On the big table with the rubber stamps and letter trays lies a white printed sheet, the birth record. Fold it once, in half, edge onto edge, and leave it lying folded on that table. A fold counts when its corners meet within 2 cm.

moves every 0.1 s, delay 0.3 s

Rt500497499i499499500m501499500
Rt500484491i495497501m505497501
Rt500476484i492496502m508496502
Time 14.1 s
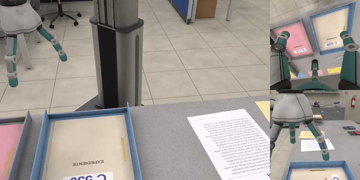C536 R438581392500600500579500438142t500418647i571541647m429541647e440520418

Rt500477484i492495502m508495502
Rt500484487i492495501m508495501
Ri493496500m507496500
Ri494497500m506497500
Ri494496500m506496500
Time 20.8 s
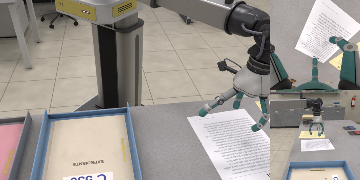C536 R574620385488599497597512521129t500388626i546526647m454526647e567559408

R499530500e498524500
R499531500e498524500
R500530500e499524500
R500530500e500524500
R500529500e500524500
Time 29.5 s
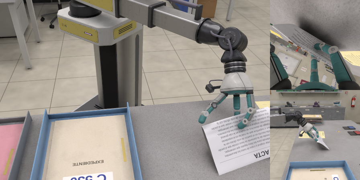C536 R578631386502574433599509513069t500388626i508501644m493500643e560587446

R500514500e500516501
hold
R500500500
hold
hold
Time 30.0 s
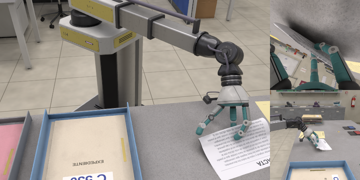C536 R578641386502574433599509513069t500388626i508501644m493500643e560596446

hold
Ri502505502m494507503
Rm493508500
Rm492508501
Rm491507501
Rm488507503
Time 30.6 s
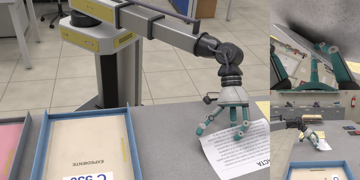C536 R578641386502574433599509513071t500388626i508503645m492503644e559596446

Rm488507502
Rm488507502
Rm488507501
Rm488507500
Rm488507500
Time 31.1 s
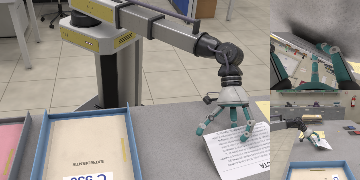C536 R578641386502574433599509513085t500388626i510506646m476514647e559596446

Rm490506499
hold
hold
R498500508
R496500516
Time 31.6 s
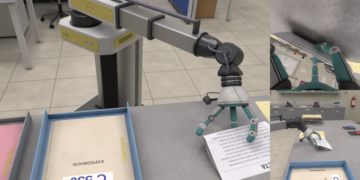C536 R578641386502574433599509513097t500388626i510506646m460523647e559596446

R494498527499500500500
R492496531497500499500
R493491531493500498500
R494485525490500498500
R497481515488500497500
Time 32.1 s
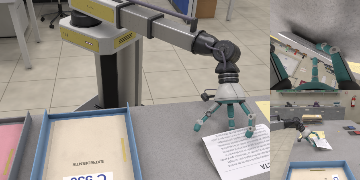C536 R576641393502573432599509513099t500388626i510506646m458524646e557596456

R499479506487500497500
R500486501491500498500
R500494500
hold
hold
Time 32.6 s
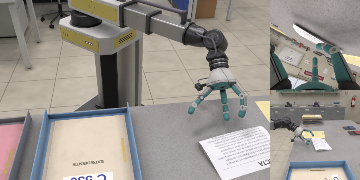C536 R575632402505560420599507512099t500388626i510506646m458524646e553596469

R498487506492500498500t500511509i516509503m492505500
R496474512485500496500t500538519i539522501m489506500
R495469519483500496500t500545518i541524500m487507500
R495473520485500497500t500530510i535520497m489506500
R496479517489500498500t500508503i523513498m489506500
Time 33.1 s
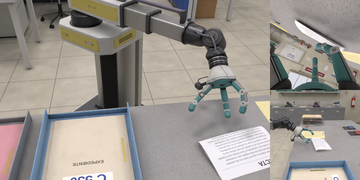C536 R574628403506553416599506511103t500394632i517510648m454527647e551596474

R497485513492500498500t500494501i516509499m490506500
R499492506t500491500i512507499m490506500
Rt500493501i510506499m491506500
Rt500495500
Rt500496500
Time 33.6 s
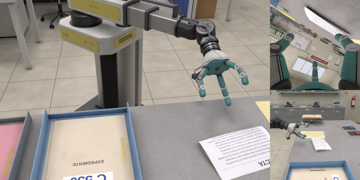C536 R573617411508535407599504510130t500426647i563536647m437536647e548596485

hold
hold
hold
hold
hold
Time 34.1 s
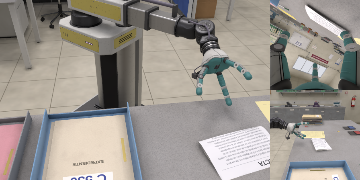C536 R573617411508534406599504510142t500418647i571541646m429541647e548596485

hold
hold
hold
hold
hold
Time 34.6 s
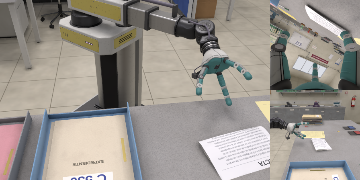C536 R573617411508534406599504510142t500418647i571541646m429541647e548596485

hold
hold
hold
hold
hold
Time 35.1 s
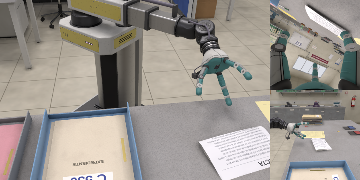C536 R573617411508534406599504510142t500418647i571541646m429541647e548596485

done
